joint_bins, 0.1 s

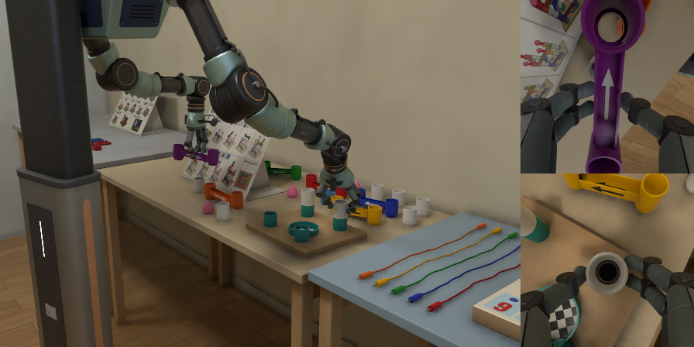R joints -3 28 70 49 -44 53, 476 -423 91, 47 14 -87, 28 -96 0, 37, tips 0 -28 145, 12 26 147, -12 26 146. L joints 24 -6 60 -5 -89 17, 527 188 145, -7 0 -100, -97 -24 7, 22, tips 0 20 145, 12 -19 146, -12 -19 146. Torso joints 886. Base. Camera -765 -1117 566, 76 60 -26, 62 -79 -1

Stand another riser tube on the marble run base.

124 132 139 127 124 134 104 128 126 128 128 131 128 128 131 128 127 128 131 129 130 131 15 128 128 128 128 128 128 128 128 128 128 128 128 128
